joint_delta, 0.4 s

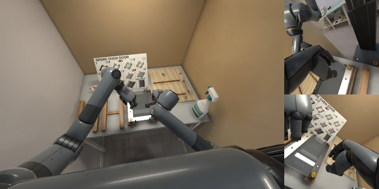R joints -5 27 -37 126 -8 -78 46, 446 -143 181, 1 0 -100, 100 -4 1, 27, tips 17 25 123, 25 68 125, 6 68 124, -13 40 67. L joints 25 12 -27 96 62 -107 -78, 451 24 180, 2 -1 -100, 62 79 1, 26, tips 17 -25 124, 25 -68 125, 6 -68 125, -13 -40 67. Torso joints 845. Base. Camera 111 -10 759, 57 -8 -82, -14 -99 0

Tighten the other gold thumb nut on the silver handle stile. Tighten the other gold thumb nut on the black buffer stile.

R496501499506497499501500t500500500i500501500m500500500r500500500 L496501500509499498503501t500500500i500500500m500500500r500500500 B598500500
